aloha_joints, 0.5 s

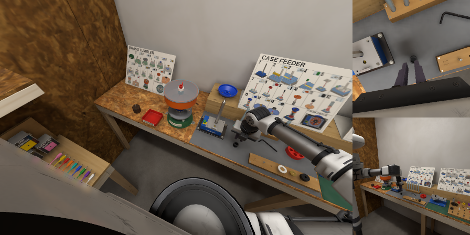R joints 76 98 -104 117 80 -67 55, 691 -150 80, 20 -4 -98, -19 -98 0, 17. Torso joints 663. Base. Camera 241 29 668, 60 24 -77, 37 -93 0
[1.322, 1.703, -1.824, 2.045, 1.401, -1.165, 0.952, 0.16, 0.663, 0.000, 0.000, 0.000]

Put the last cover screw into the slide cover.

[1.589, 1.680, -1.842, 1.957, 1.517, -1.081, 0.258, 0.19, 0.663, 0.000, 0.000, 0.000]
